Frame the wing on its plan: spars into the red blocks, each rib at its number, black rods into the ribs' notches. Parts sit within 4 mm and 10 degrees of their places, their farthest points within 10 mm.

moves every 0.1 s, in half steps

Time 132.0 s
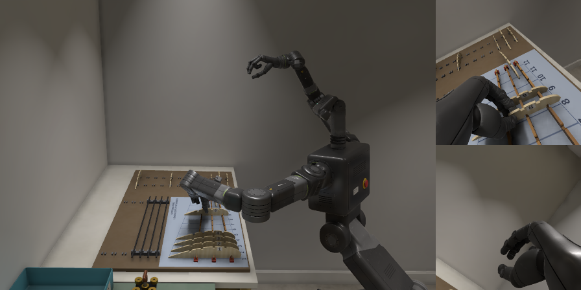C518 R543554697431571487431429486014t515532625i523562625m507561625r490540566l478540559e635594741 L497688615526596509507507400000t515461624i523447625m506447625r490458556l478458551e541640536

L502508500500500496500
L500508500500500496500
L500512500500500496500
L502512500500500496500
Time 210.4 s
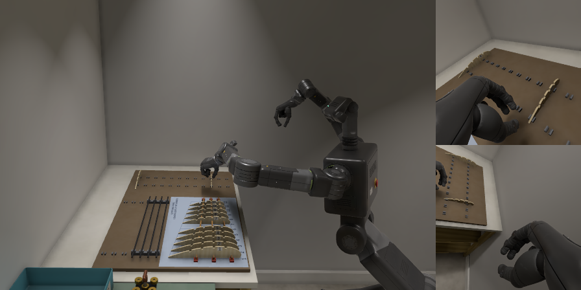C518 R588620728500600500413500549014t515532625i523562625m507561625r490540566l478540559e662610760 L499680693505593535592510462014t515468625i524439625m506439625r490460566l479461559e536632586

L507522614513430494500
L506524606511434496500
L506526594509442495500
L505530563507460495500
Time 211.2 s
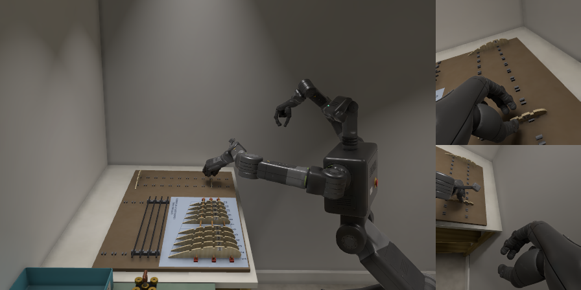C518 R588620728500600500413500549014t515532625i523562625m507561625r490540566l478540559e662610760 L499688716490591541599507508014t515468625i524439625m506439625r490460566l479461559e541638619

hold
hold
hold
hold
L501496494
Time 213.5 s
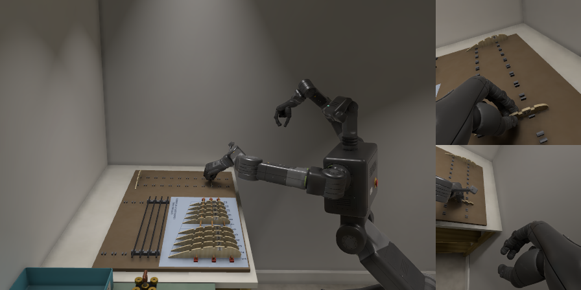C518 R588620728500600500413500549014t515532625i523562625m507561625r490540566l478540559e662610760 L499693715491590542599506508001t515462626i524446626m506446626r490460566l479461559e541640619

Lt502483493i498506496m499505496r500500497l500500497
Lt502479492i497509496m499508496
Lt502481492i497510496r500500497l501500497
L501492496r500500497l501499498
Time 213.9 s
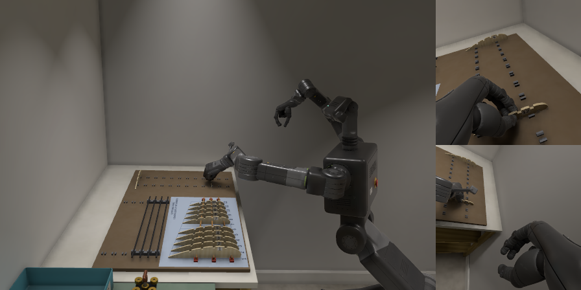C518 R588620728500600500413500549014t515532625i523562625m507561625r490540566l478540559e662610760 L499693716491590542600506508000t515459624i523445625m506446625r491460563l479461556e541640619

L501482496t502482493l501499498
L500472498r500500497l500500498
L500468498
L500472498r499500497l500500498
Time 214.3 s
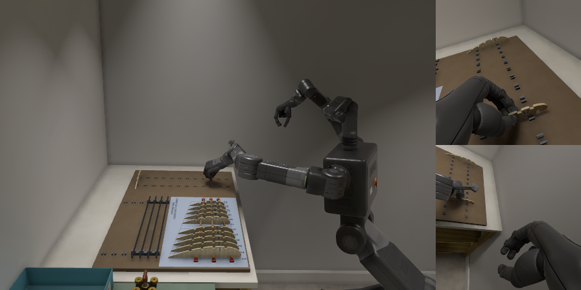C518 R588620728500600500413500549014t515532625i523562625m507561625r490540566l478540559e662610760 L499689715491590542599506508000t515460624i523446625m506446625r491460559l479460554e541639619

hold
hold
Lr500499499l500499499
hold
L501496494
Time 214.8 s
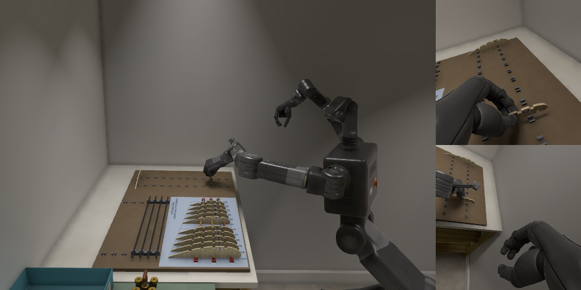C518 R588620728500600500413500549014t515532625i523562625m507561625r490540566l478540559e662610760 L499688715491590542599506508000t515460624i523446625m506446625r490459557l478459552e541638619

L500492484500508500500r500499499l500499499
L499484469500520500500
L494474446500536500500
L493464428502550500500r500498499e474480391
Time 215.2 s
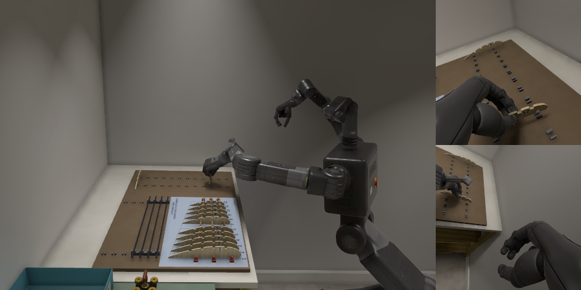C518 R588620728500600500413500549014t515532625i523562625m507561625r490540566l478540559e662610760 L498685709498590542600506492000t515460624i523446625m506446625r490458556l478458551e538637611

L491458414502560500500e478482375
L492456408500566500500
L492464408500568500500
L491468410502568500500
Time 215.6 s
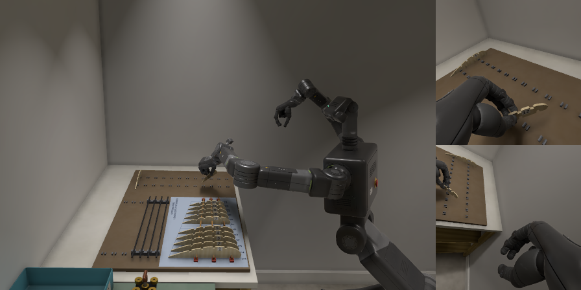C518 R588620728500600500413500549014t515532625i523562625m507561625r490540566l478540559e662610760 L497678694513590541590506457000t515460624i523446625m506446625r490457556l478458551e535635588

L493482412502568500500
L493490412500568500500
L493502414500568500500
L495512414500570500500
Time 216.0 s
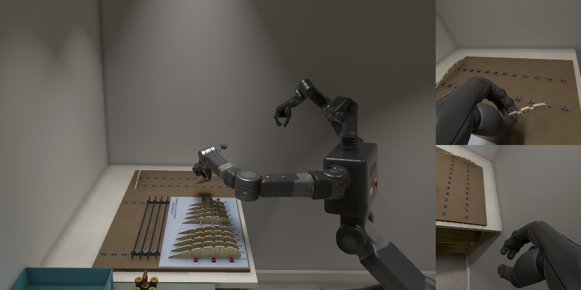C518 R588620728500600500413500549014t515532625i523562625m507561625r490540566l478540559e662610760 L496677676531590530560507420000t515460624i523446625m506446625r490457556l478458551e536641575

L499520415502570500500
L501526415502570500500
L501526425502564500500
L503526440500554500500
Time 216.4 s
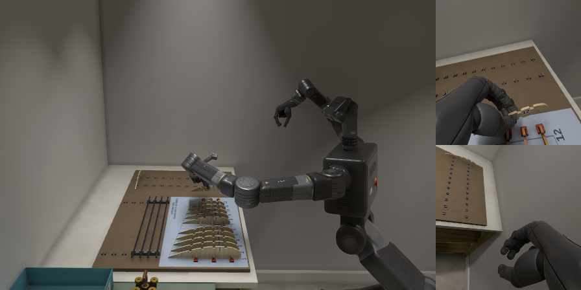C518 R587620728500600500413500549014t515532625i523562625m507561625r490540566l478540559e662610760 L496682660541590516521508403000t515460624i523446625m506446625r490457556l478458551e536648576

L504526460500536500500
L503526478500520502500e498504514
L503520490
hold
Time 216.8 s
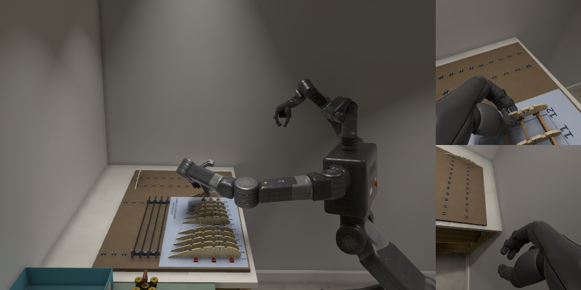C518 R587620728500600500413500549014t515532625i523562625m507561625r490540566l478540559e662610760 L496686656542590511509508401000t515460624i523446625m506446625r490457556l478458551e536649579

L502500498
hold
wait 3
L502498502
hold
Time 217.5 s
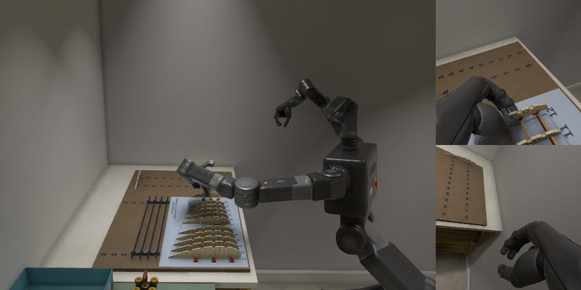C518 R587620728500600500413500549014t515532625i523562625m507561625r490540566l478540559e662610760 L496687656542590511509508401000t515460624i523446625m506446625r490457556l478458551e536649579

hold
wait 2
L502500498
L504504499500500498500
L504508499
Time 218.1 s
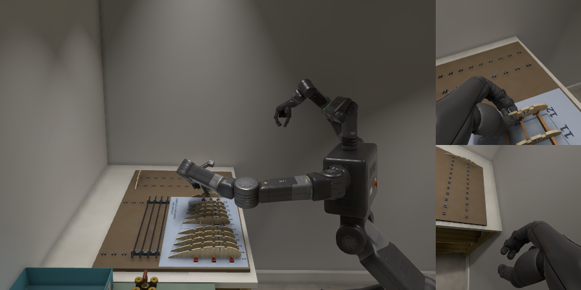C518 R588620728500600500413500549014t515532625i523562625m507561625r490540566l478540559e662610760 L496687656542590511509508401000t515460624i523446625m506446625r490457556l478458551e536649579

L502510500501500496500
L500510500501500494500
L500510500
L500508498501500494500
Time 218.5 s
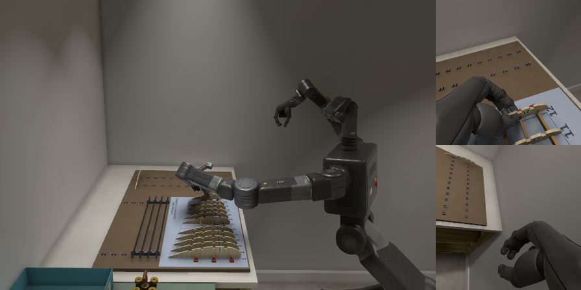C518 R587620728500600500413500549014t515532625i523562625m507561625r490540566l478540559e662610760 L496689656545589511509508401000t515460624i523446625m506446625r490457556l478458551e536651581

L500510498499500494500
L500514498
L500516500t501483493
L500518498
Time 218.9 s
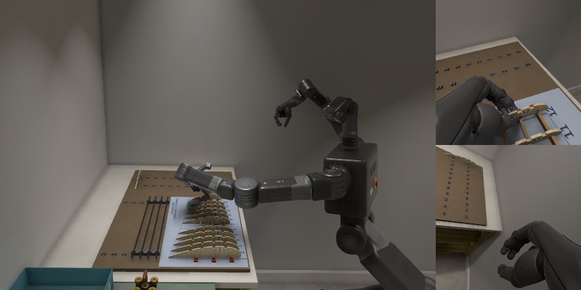C518 R588620728500600500413500549014t515532625i523562625m507561625r490540566l478540559e662610760 L496690656548587512510508401000t515459624i523446626m506446625r490457556l478458551e536651583

L502516498499500504500
L505516497499500506500
L505514497499502506500
L507514497497500506500
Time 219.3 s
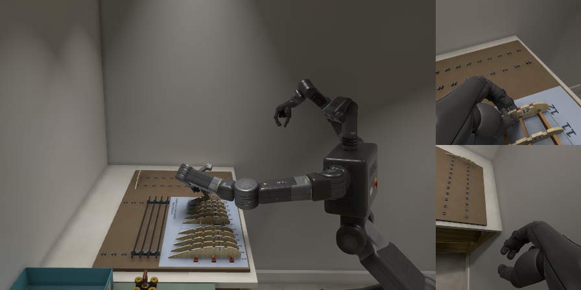C518 R588620728500600500413500549014t515532625i523562625m507561625r490540566l478540559e662610760 L496691656545588512509509401000t516458624i523444626m506445625r490457556l478458551e536652581

L507516497497500506500t500485494i498513495
L507520497
L507524497
L500498500500500500500
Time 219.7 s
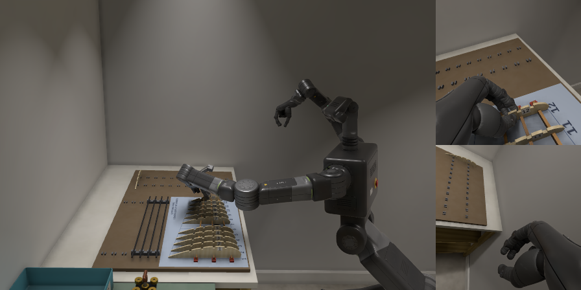C518 R588620728500600500413500549014t515532625i523562625m507561625r490540566l478540559e662610760 L496693656543589512510508401000t515459624i525445626m506445625r490457556l478458551e536652580

L504492501
hold
L504494499500500502500
hold
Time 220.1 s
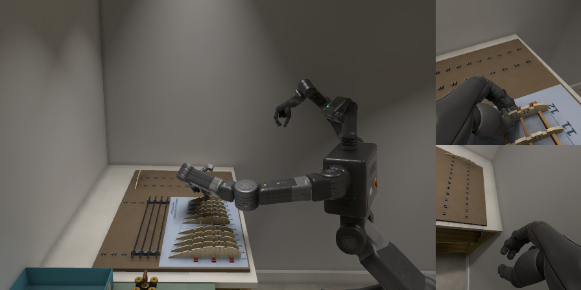C518 R587620728500600500413500549014t515532625i523562625m507561625r490540566l478540559e662610760 L496691656543590511509508401000t515459624i524446626m506446625r490457556l478458551e536652580

hold
L502498498
L505498497
L505500497502500498500
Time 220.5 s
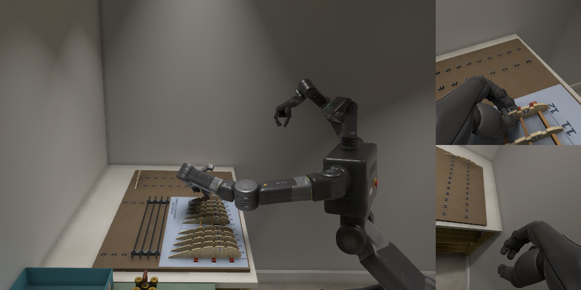C518 R587620728500600500413500549014t515532625i523562625m507561625r490540566l478540559e662610760 L496691656543590511509508401000t515459624i524446626m506445625r490457556l478458551e536652579

L503500496505500497500
L503502496505500495500
L503502496505500495500
L503502496505498497500
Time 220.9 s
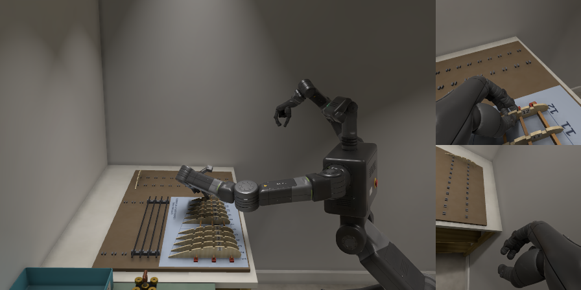C518 R587620728500600500413500549014t515532625i523562625m507561625r490540566l478540559e662610760 L496692656545588514510511401000t515459624i524445626m506445625r490457556l478458551e536653579

L503502496505498497500
L505502497504498499500
L505504497
L507504497501500504500
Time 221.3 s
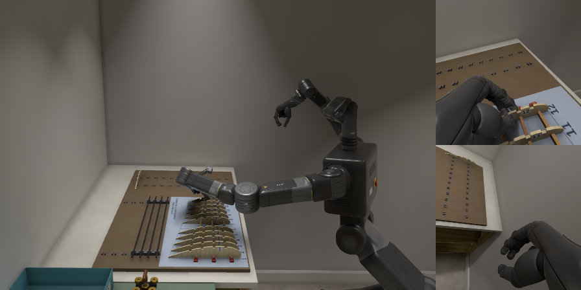C518 R587620728500600500413500549014t515532625i523562625m507561625r490540566l478540559e662610760 L496692656545587517511513402000t515459624i524445626m506445625r490457556l478458551e537654578

L507506497
L508506499499502506500
L506510499499502506500
L506510499499500508500
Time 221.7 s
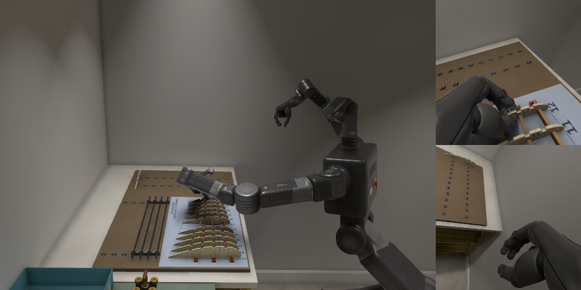C518 R587620728500600500413500549014t515532625i523562625m507561625r490540566l478540559e662610760 L496693656543589517511514401000t515459624i524446626m506445625r490457556l478458551e537654577

L506514499
L504518499
L504516499
L504510499
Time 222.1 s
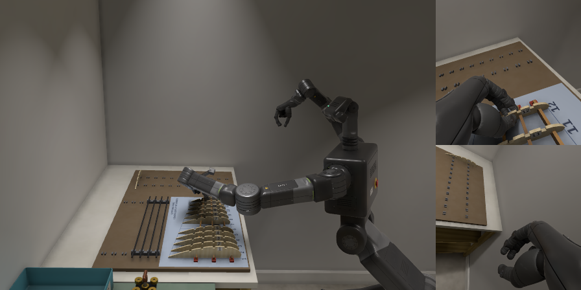C518 R588620728500600500413500549014t515532625i523562625m507561625r490540566l478540559e662610760 L496693656540590518511515402000t515459624i524446626m506445625r490457556l478458551e537655576

L504508499
hold
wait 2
L506508499t500492498i498506498m500505498
L506506499t501500500i500501500m500501500
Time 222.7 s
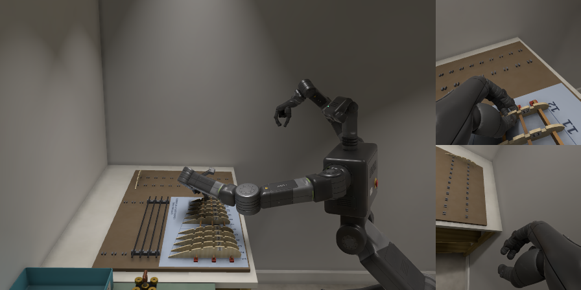C518 R588620728500600500413500549014t515532625i523562625m507561625r490540566l478540559e662610760 L496693656540590517511514402000t515459624i524446626m506445625r490457556l478458551e537655576

Lt500501500i500499500m500499500
L504504499t500501500i500498500m500498500
L504502499t500501500i500497500m500498500
L504500499t500502500i500497500m500497500
